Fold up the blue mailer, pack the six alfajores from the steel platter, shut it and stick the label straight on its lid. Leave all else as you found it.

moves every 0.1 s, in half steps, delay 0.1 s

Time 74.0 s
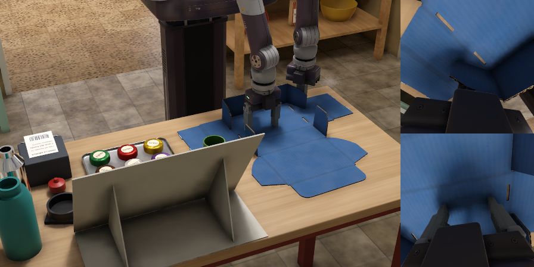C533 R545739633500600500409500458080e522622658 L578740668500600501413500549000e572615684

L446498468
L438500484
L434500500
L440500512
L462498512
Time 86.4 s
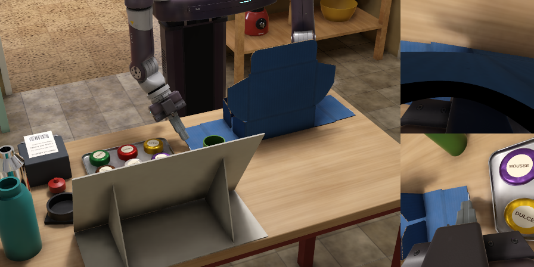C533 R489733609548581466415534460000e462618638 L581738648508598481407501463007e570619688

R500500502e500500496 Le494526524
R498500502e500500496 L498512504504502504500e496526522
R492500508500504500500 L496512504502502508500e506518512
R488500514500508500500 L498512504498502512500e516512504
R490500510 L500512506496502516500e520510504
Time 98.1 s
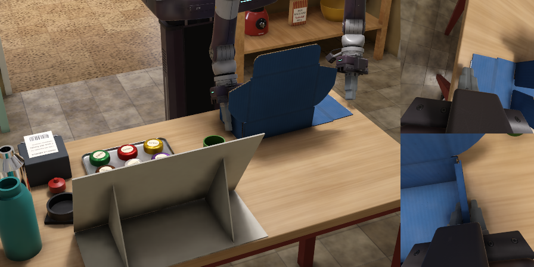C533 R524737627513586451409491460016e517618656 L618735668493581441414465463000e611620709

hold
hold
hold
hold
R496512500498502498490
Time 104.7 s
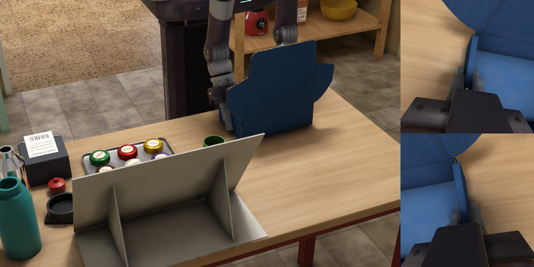C533 R524737627521586454408501460013e513618654 L577733652520586453409499459015e563615690

hold
hold
R500498500496500502507 L498508500500500498507
R500498500496500504500 L498520502502500496500
R500500500496500506500 L500522502502500494500
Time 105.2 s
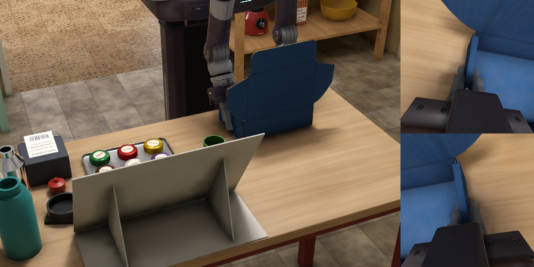C533 R524737627519587454408499460014e514618654 L577735652521586453409500459015e563616690

R500502498494498506500 L502524504504500492500
R498506498492500508500 L504526506504500490507
R496510498492500510507 L504526506504500490500
R496514496492500510500 L504524506504500490500
R494518496492502510507 L504522504504500490500
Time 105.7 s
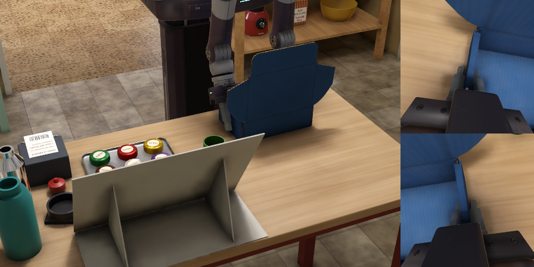C533 R524737627516586452409494459015e515618655 L578738652526586455409507460016e562619688

L502522504504500492500
R496520498494502506507 L502520504502500494507
hold
hold
R498510498494502504518 L502510504500498496518
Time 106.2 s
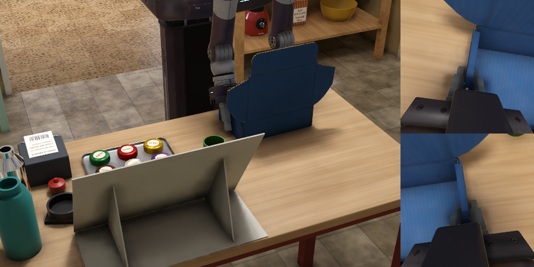C533 R524737627514586451409492459016e516619656 L578738652527586456409508460016e561620687

R498502498 L502502504
R500492498496502498500 L500492500496500498500
R502486500498502494500 L496486500494500502500
hold
R500494502498500498500
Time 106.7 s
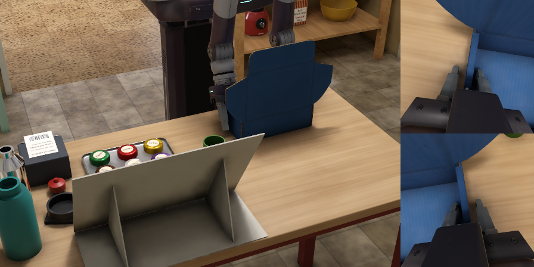C533 R524736627515586451409493460034e516617656 L578736653526586456409507460034e561618688

hold
L500498500
R500496504 L498494502498500502500
R498474512502500494500 L492472508496500506500
R498448520506500486500 L486448516494500512500
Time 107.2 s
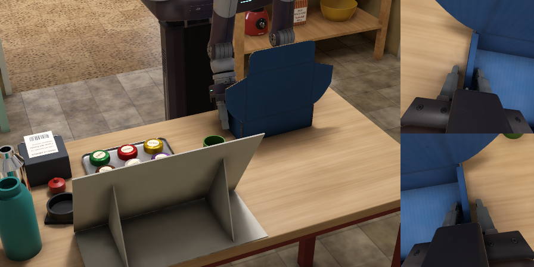C533 R524733627516586451409495460034e515615656 L577734653524586455409505460034e561615690

R494430524510498486500 L486432520496502516500
R492424524514496488500 L488424522500504518500
R494420518522498496500 L492420518512504518500
R494426514528498506500 L494424514522502516500
R496446508524498510500 L498446508524500512500
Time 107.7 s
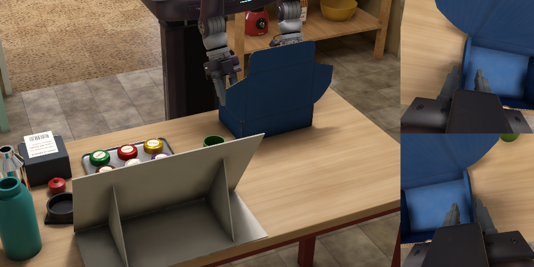C533 R522713633523591465409507459034e505592661 L574714658510591459408493461034e564595700

R498468502518500510500 L500468504520500508500
R500480500516500510500e496488508 L500480500518500504500e504478488
R500482500514500510500 L500480498518500504500
R498482502514500510500 L498482500518500504500
R496482502514500512500 L496482502516500504500
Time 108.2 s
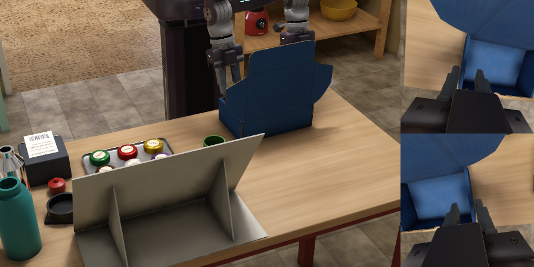C533 R522707633514597479409504459034e502586664 L574708658505597476408495460034e566587698

R498478500516500512503 L498482504518500504503
R490464508526500518500 L502466516530500506500
R476446516534500524510 L504446530542502508510
R450446532524500518500 L508446554532502506500
R426460546510502506510 L510460578512502502510
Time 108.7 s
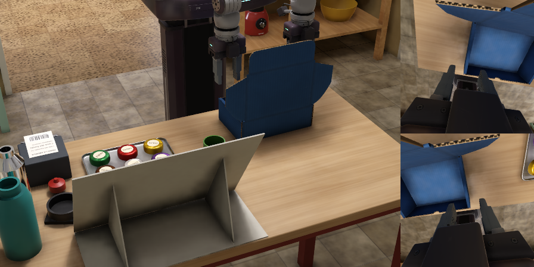C533 R517697636499600501409499460047e499579667 L575698664500600501408500460047e567581700

R412468556 L510468594
R410470558498502500510 L510470598498500500510
R412472556498502500500 L512472594498502500500
R418474550498502500500 L512476586498502498500
R446482534 L508484556
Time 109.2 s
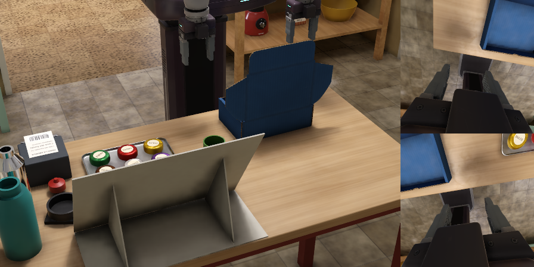C533 R494689650500600500408500461067e484568676 L579690688500600499408499461067e567570718

R478494514 L502494524
R496500502
hold
hold
L498498502
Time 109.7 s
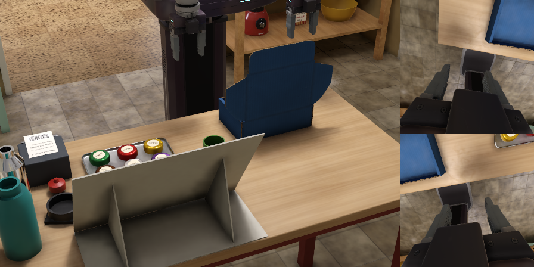C533 R491688652500600500408500462067e483567677 L579689690500600500408500461067e567569720

R498498504
R498498504
hold
hold
hold
B501495500
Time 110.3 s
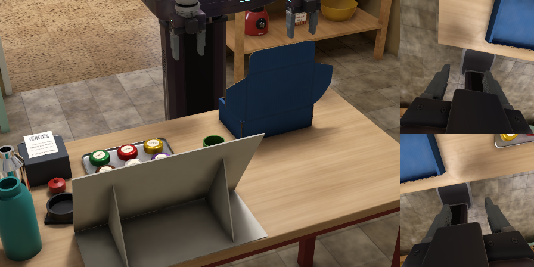C533 R491688652499600500408500462067e482567677 L579689690500600500408500461067e567569720

B502485500
B503472500
B505461500
B506452499
B507445499
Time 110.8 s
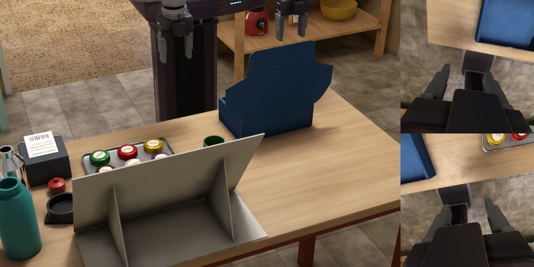C533 R477688644499600500408499462067e468567669 L564689682500600500408500461067e553569711

B507440500
B508436500
R498498502 B508436500
B508437500
B507441499
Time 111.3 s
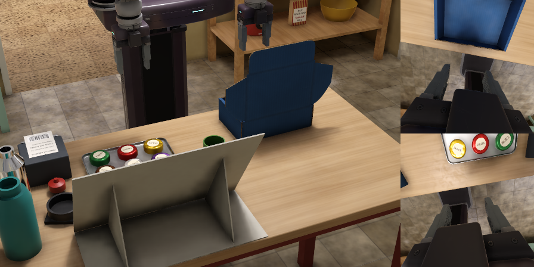C533 R447688627500600500408500462067e439567652 L535689665500600500408500461067e523569695

B506447499
B505456500
B504465500
B503477500
B502489500
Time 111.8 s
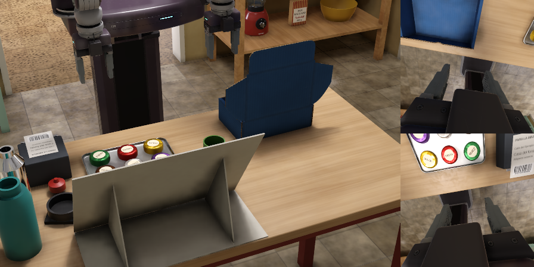C533 R427688616500600500408500462067e419567642 L515689654500600500408501462067e504569684

hold
hold
hold
hold
hold
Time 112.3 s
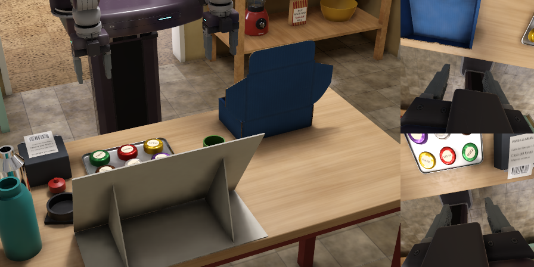C533 R428688616499600500408499462067e419567641 L515689654500600500408500462067e504569683

hold
hold
hold
R508522470500486500500 L472516476500490500500
R516548436500470500500 L444534448500478500500
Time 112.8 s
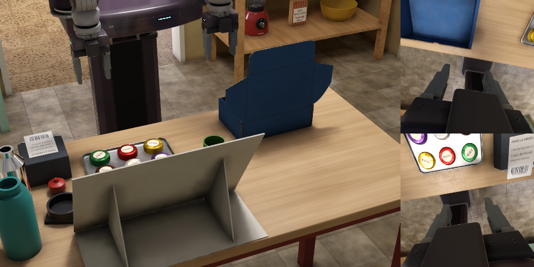C533 R428690614499600500409499458067e420568638 L513690652500600500409500459067e503570681

R520560420500464500500 L434542434500474500500
R520560418500464498500 L434542434498476502500
R520558422498464498500 L434542438498476502500
R520556424498464500500 L432540440498474502500
R520556424498464500500 L432540438498474502500
